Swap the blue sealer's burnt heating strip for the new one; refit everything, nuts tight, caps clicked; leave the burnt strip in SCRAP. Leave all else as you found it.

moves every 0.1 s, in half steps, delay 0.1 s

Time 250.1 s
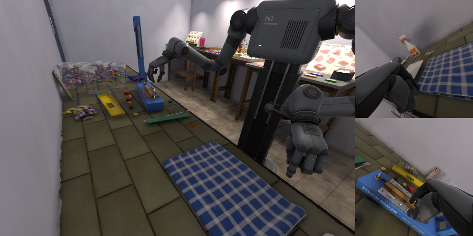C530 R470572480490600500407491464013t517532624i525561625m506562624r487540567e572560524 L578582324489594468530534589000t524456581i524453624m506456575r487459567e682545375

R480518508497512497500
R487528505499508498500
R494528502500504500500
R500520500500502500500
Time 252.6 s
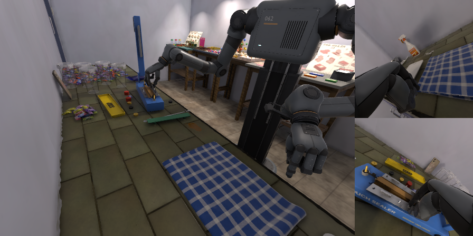C530 R465580483493600498404493473000t516538624i524554624m506556624r487540562e571561521 L578582324489594468530534589000t524456581i524453624m506456575r487459567e682545375

R500474500t505526488r500500497
R500484500
hold
Rr500501499
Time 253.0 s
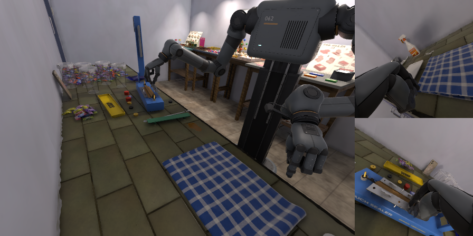C530 R466575483493600498404493473000t516538623i524554624m506556624r487540558e570561521 L578582324489594468530534589000t524456581i524453624m506456575r487459567e681545375

hold
hold
R499484498t504525489i499487494r500501499
R500470494
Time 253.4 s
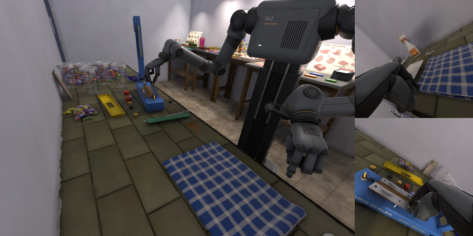C530 R466575483493600498404493473000t516539623i524555625m506556624r487541557e569561521 L578582324489594468530534589000t524456581i524453624m506456575r487459567e682545375

R497466477
R496474458499500498500
R492494432
R490516409497498499500
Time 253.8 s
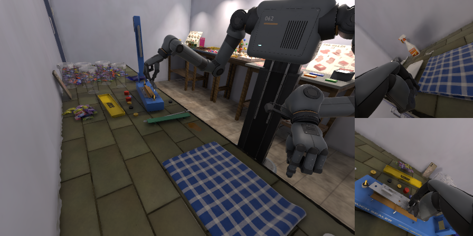C530 R465569476494600497404493474000t516539623i524555624m506556624r487542557e564560517 L578582324489594468530534589000t524456581i524453624m506456575r487459567e681545375

R490528394
R490532388497498499500
R488532384
R488532384496500500500
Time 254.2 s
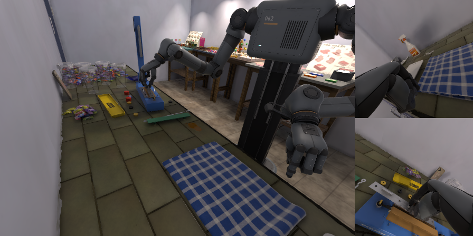C530 R463574457495600496404494473000t516539623i524555624m506556624r487542557e560561508 L578582324489594468530534589000t524456581i524453624m506456575r487459567e682545375

R488532384
R490534383496498500500
R489532386
R490532388496498501500
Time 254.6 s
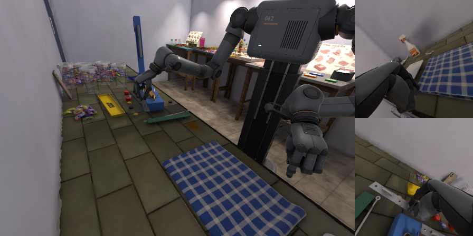C530 R460582432495600494404494472000t516539623i524555624m506556624r487542557e555558493 L578582324489594468530534589000t524456581i524453624m506456575r487459567e682545375

R490530394496498501500e468474448
R493530406496498500500e464472458
R494534436e477478468
R496538463
